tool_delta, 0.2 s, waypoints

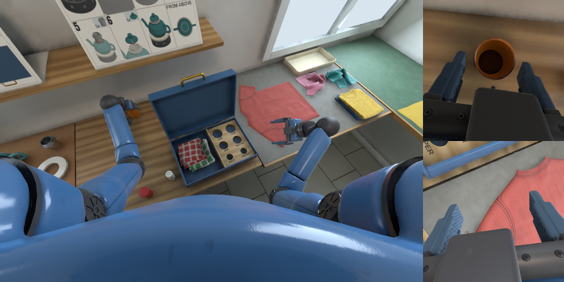R 312 654 381, -53 78 35, -8 -45 89, 93. L -475 699 568, -17 82 55, 96 0 30, 72. Base. Head 0 63. Camera 783, 0 89 45, 100 0 0

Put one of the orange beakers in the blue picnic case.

R500500500 L500501524500500500496 B500500500
